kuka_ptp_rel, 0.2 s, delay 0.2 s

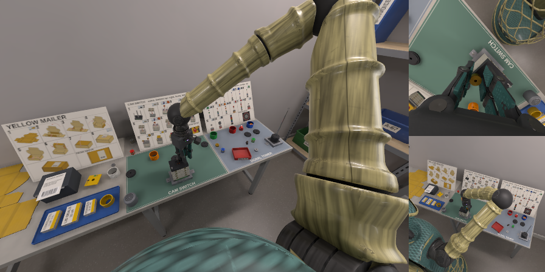R joints 138 28 39 128 -64 -50 41, 560 -96 133, -1 1 -100, -50 86 1, 23. Torso joints 543. Base. Camera 129 -31 638, 70 -27 -66, -36 -93 0

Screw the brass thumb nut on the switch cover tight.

PTP_REL {A1 -2.61, A2 2.59, A3 3.03, A4 -0.13, A5 -2.92, A6 -3.09, A7 -20.67}
GRIP(37.9)
SET_torso({t1 1.7})
